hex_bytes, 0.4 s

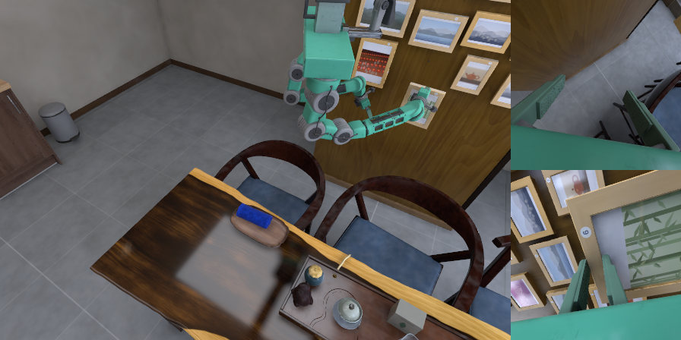R 917 821 1379, 60 0 80, 0 100 0, 22. L 698 1058 1518, 50 86 9, 17 0 -98, 104. Base. Camera 1289, 0 72 69, 100 0 0

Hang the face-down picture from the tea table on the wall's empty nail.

800800800800800800FFF80080080080080080000086B9B78EC
